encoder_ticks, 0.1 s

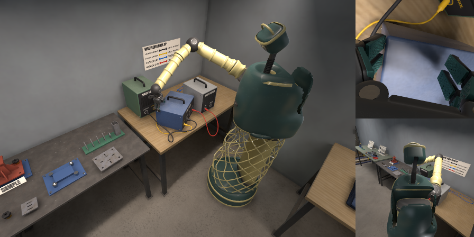R joints 117 21 41 90 -69 -74 76, 805 -180 207, -8 -34 -94, -39 -86 34, 98. Torso joints 778. Base. Camera 695 1093 1124, -3 -77 -64, -100 3 1
3383,2289,2517,3069,1267,1206,2907,98,778,0,0,2048

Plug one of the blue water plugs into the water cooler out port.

3385,2302,2509,3070,1256,1186,2902,90,779,0,0,2048
